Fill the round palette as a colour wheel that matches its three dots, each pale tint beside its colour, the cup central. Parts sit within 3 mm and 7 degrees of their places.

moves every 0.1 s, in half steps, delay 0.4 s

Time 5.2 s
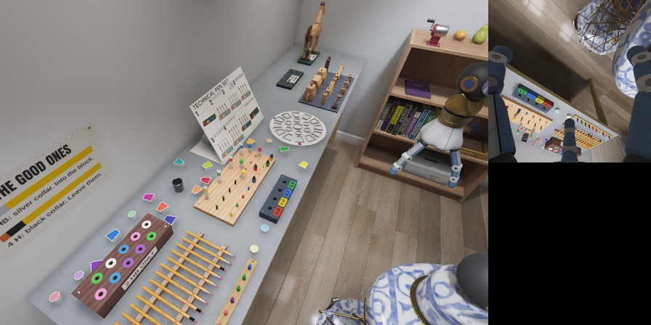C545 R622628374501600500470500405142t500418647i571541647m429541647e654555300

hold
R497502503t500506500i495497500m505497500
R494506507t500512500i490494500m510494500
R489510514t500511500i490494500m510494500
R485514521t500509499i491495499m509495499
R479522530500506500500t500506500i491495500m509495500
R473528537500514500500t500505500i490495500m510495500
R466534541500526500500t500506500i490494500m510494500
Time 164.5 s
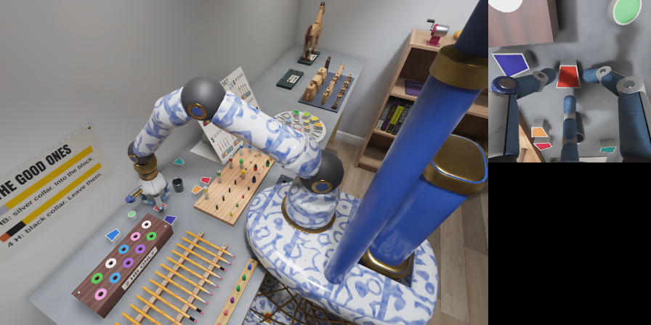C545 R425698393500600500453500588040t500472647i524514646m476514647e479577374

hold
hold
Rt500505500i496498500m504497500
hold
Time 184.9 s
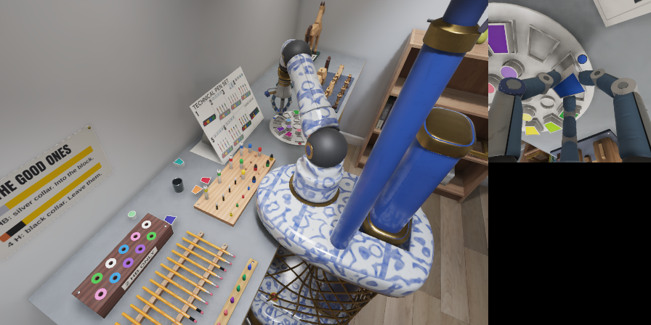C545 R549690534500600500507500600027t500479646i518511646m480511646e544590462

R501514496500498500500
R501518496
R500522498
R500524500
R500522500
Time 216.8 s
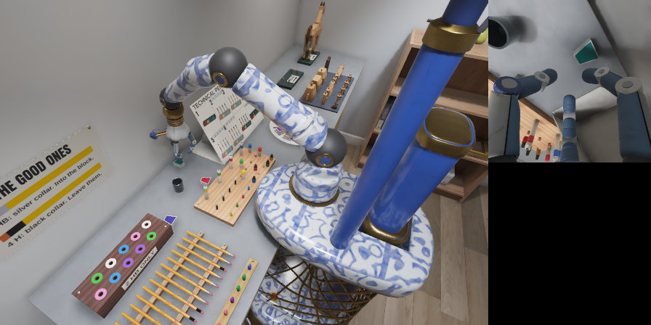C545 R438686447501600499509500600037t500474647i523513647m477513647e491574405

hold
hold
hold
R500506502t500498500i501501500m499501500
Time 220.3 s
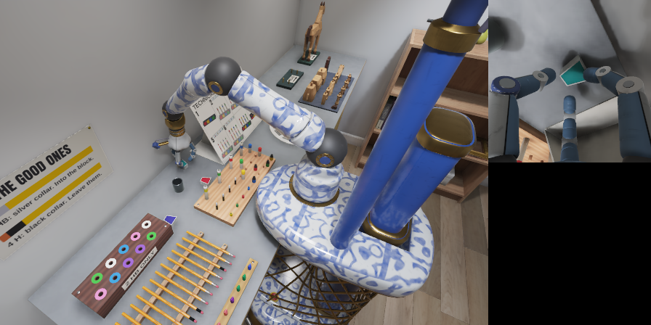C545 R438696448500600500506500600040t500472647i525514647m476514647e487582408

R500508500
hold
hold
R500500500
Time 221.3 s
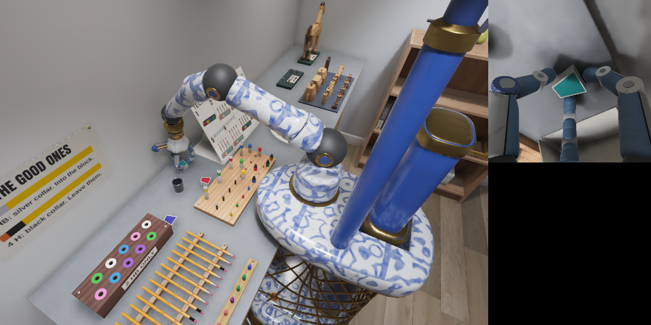C545 R436701449500600500505500600040t500472647i524514647m476514647e485586410

Rt500501499i497499499m502499499
Rt500504498i493496497m506496497
Rt500507497i491495495m509495495
R500496500
R502480500
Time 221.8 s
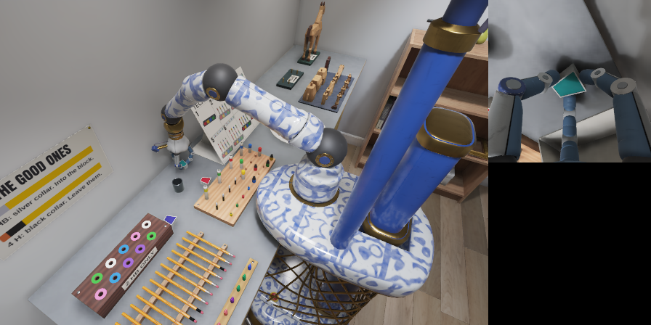C545 R436701449500600500505500600029t500477647i520511648m480511647e485586410

R504460499
R513432497
R524408493
R556402489500504500500
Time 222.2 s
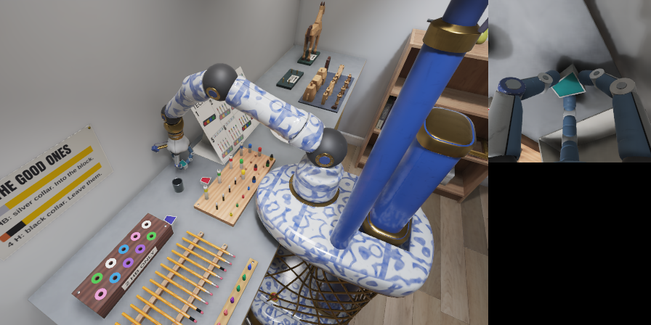C545 R436701449500600500505500600027t500478646i518510646m481511646e485586410

R588410484500506500500
R614432488500508500500
R629456496499510498500
R634478509499512498500
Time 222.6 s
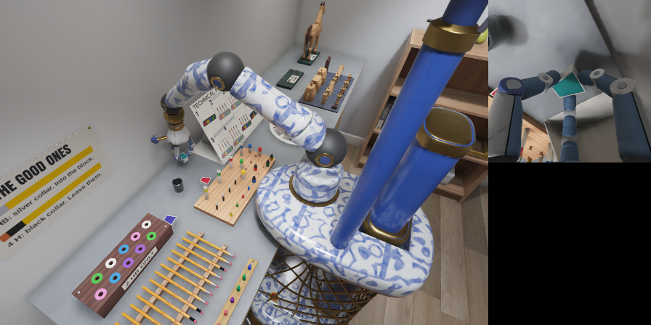C545 R439687448500600500505500600027t500478646i518510646m481511646e490576407

R634492524499512498500i493496497m507494497
R630504541499512496500
R625510561501514496500
R615512579500514498500
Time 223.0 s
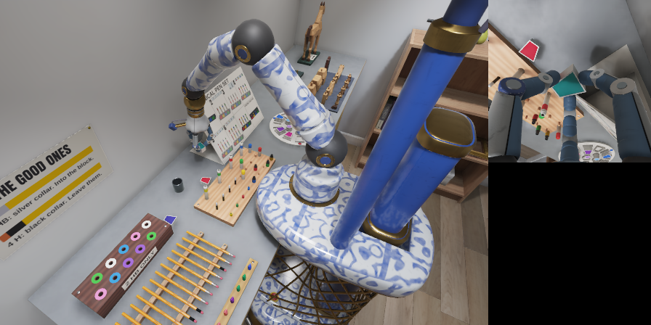C545 R462672445499600500511500599027t500478646i518510646m481511646e507556402

R604514591500514498500
R593514600500514498500
R585516609500514498500e502530568
R578516613500514498500
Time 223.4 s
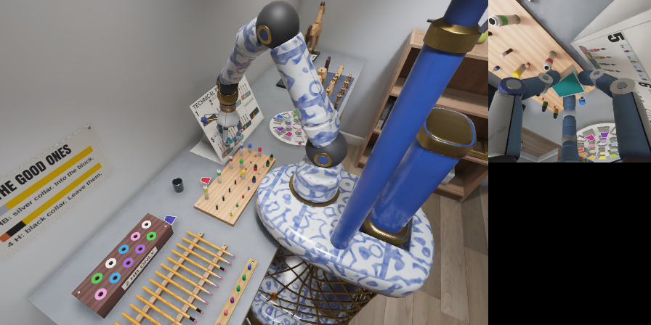C545 R490672454499600500521500598027t500478647i518510646m481511647e520550407

R571518616500514500500
R568518619502514500500
R568518619502514500500
R567518617502514500500
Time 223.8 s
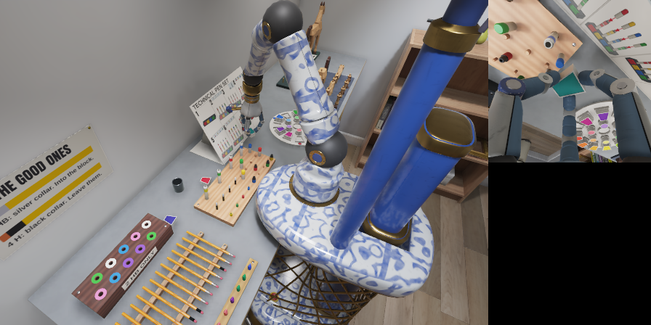C545 R511675476500600500531500595027t500478647i518510646m481511647e523554421

R569520617502514499500
R574520614502514499500
R576518611502512500500
R581518601504510501500
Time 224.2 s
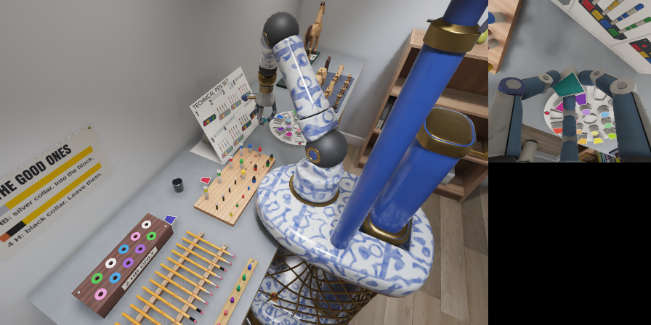C545 R526679501500600499541501591027t500478647i518510646m481511647e526565439

R580522587504510501500
R571530566
R553538545502504500500
R527538525
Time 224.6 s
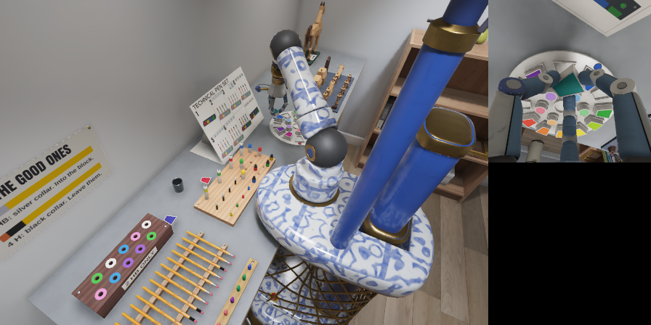C545 R543684526500600498550501587027t500478647i518510646m481511647e534582456

R508532508
R500518502
hold
hold
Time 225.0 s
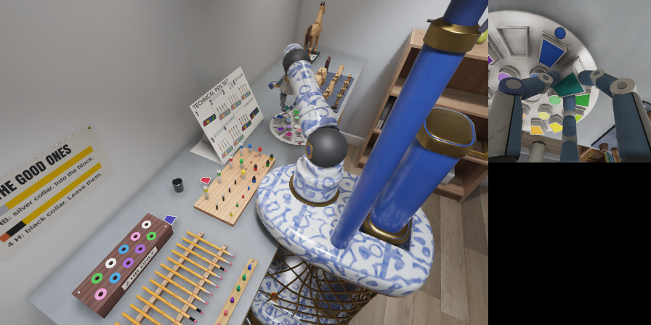C545 R558690541500600499554501584027t500478647i518510646m481511647e546599466

hold
R500498500
hold
R500498500
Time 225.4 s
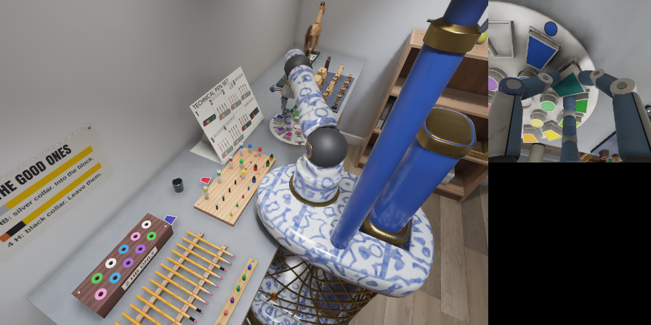C545 R559695542500600499554501584027t500478647i518510646m481511647e548603467

Ri494495497m508494496
R500498500
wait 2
R501504502
R503510503500498500500
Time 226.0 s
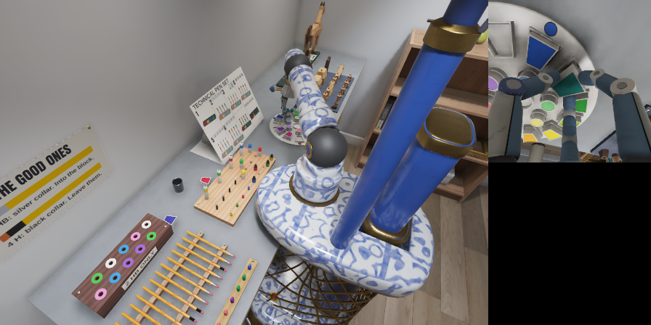C545 R559695542500600500554500584027t500478647i518510646m481511646e548603467

R503514503
R500514500
R498512500
R500510500
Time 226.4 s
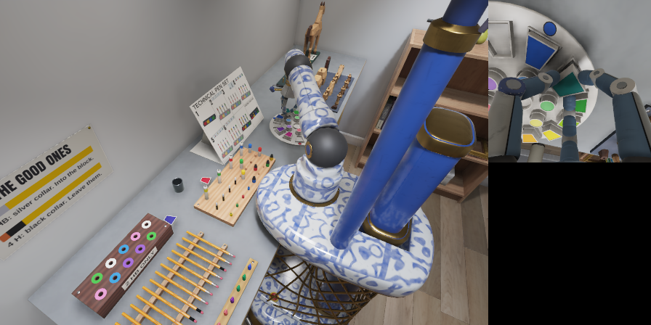C545 R559695543500600500554500584027t500478647i518510646m481511646e548603467

hold
hold
hold
Rt500504499i497498499m504497499
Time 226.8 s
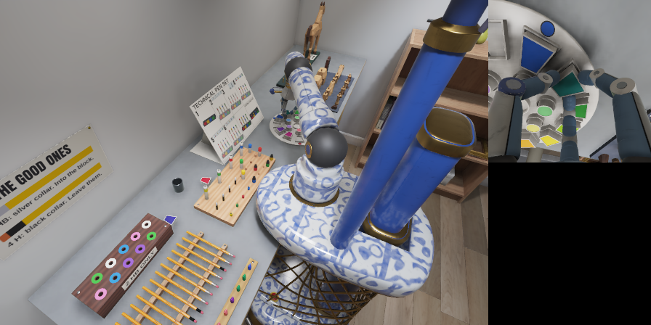C545 R559698543500600500554500584027t500478647i518510646m481510646e548606468

Rt500500499i499500500m501500500
Rt500499500i501501500m499500500
Rt500498500i502501500m499501500
Rt500498500m498501500
Rt500497500i502501500m497501500
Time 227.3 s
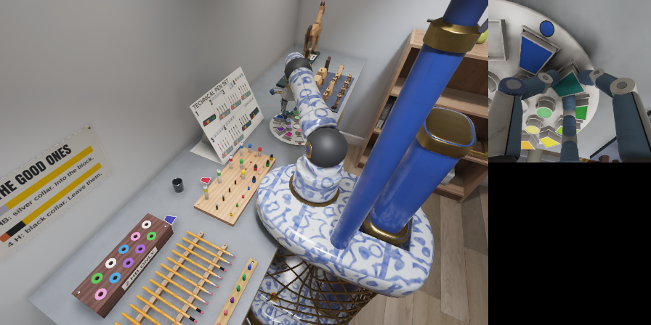C545 R559699543500600500554500584027t500477647i519510646m481511646e548606468

Ri502501500
Rt500499500i502502500m498501500
hold
Ri501501500
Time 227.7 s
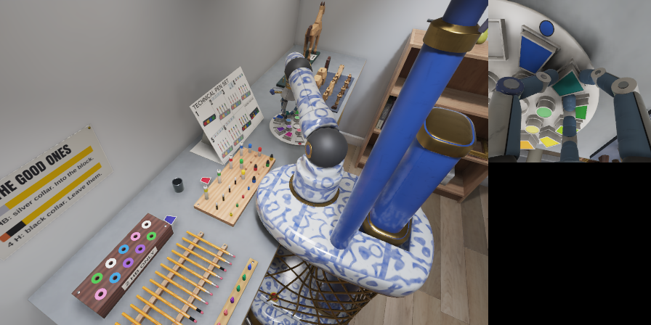C545 R560699543500600500554500584032t500475647i520511647m480512647e548606468

R500490500
R498474500
R489458485
R470448460
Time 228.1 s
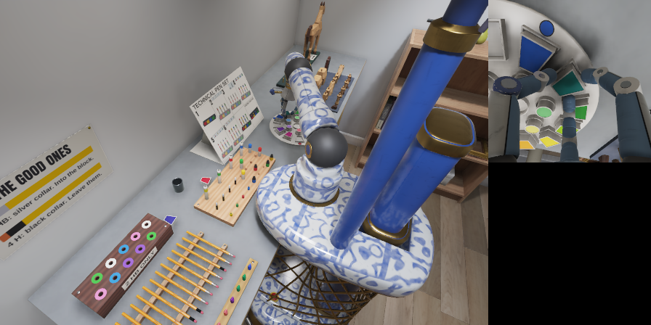C545 R560699543500600500554500584036t500473647i522512647m477512647e548606468

R452448433
R434456412500502498500i500501500
R426462398498504500500e434404431
R425464394498504500500
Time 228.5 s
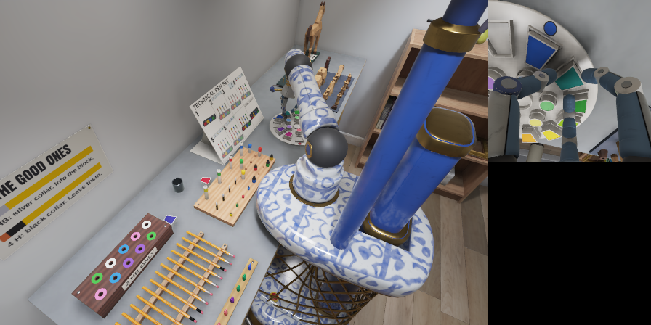C545 R559693542500600500554500584037t500473647i523513647m477513647e547601467

R427466394498504500500
R427466394496506499500
R427466394496506499500
R427466394498506500500
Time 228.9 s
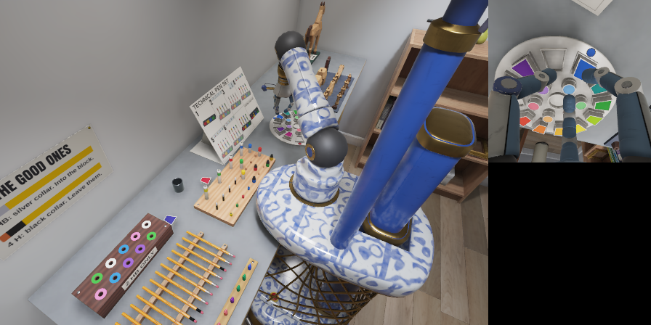C545 R546683524500600501555499584037t500473647i523513647m477513647e535579454

R427466394498506500500
R427466394496506499500
R425466394496506499500
R425466394498506500500
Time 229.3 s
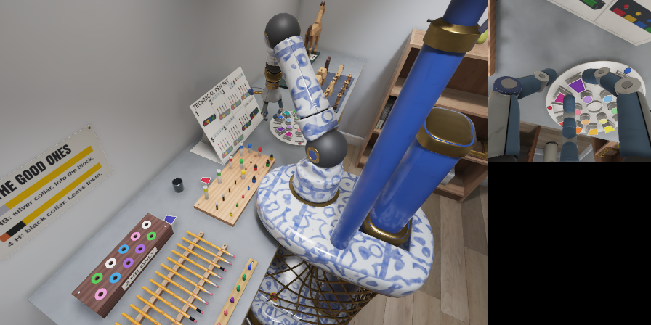C545 R529676501500600501558499581037t500473647i523514647m477513647e526563436

R424468396498506500500
R424470396498506501500
R422476397498506500500
R420484395498506500500
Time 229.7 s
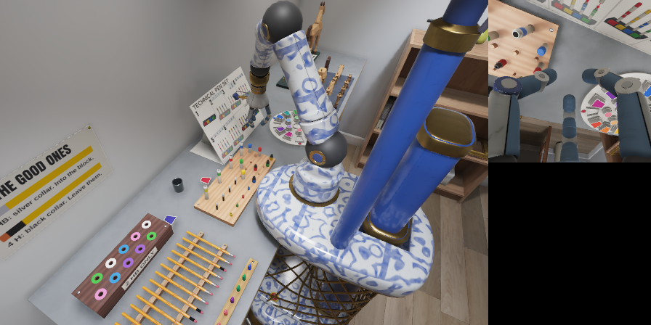C545 R513668478500600501562499579037t500473647i523514647m477513647e523552417

R420494395498506500500
R420504397498506501500
R420524403498506501500
R423548410498506500500
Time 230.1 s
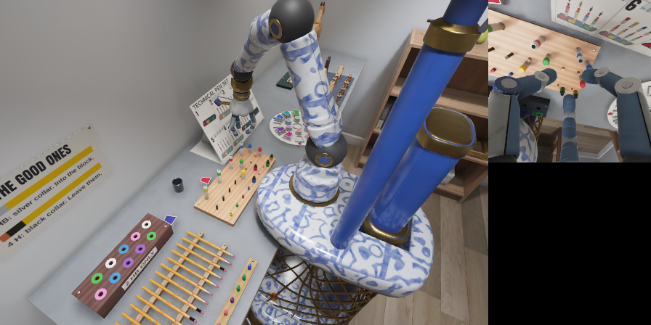C545 R497662455500600501565499576037t500473647i523514647m477513647e525545400

R434572425498506500500
R452590443500504502500
R471590466499504504500
R485582484
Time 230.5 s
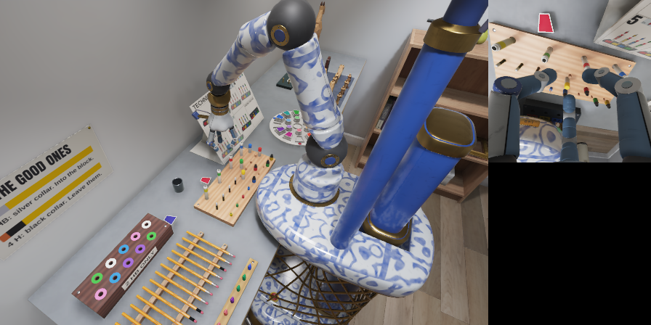C545 R479664432500600501568499573037t500473647i523514647m477513647e522545391

R493564496
R498544500
R500526500
R502512500500500500500
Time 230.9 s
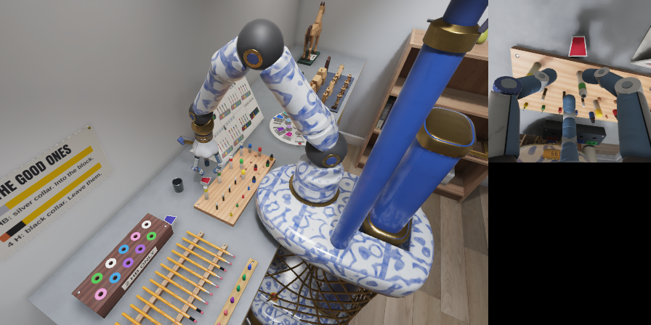C545 R468681419501600500571499570037t500473647i523514647m477513647e507555387

hold
hold
R500506502t500499500i502501500m499501500
R498514501
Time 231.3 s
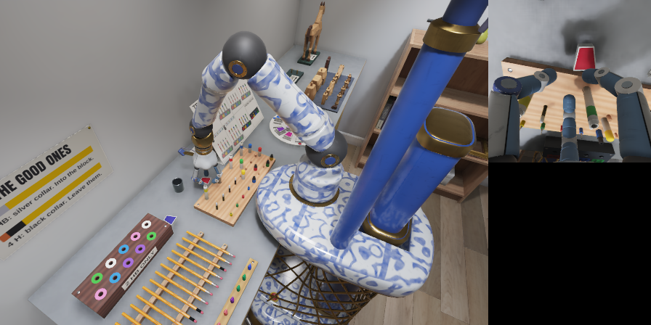C545 R467692418500600500571500570037t500473647i523514647m477513647e500560390

R498520500
R500524500
R500520500
R500514500
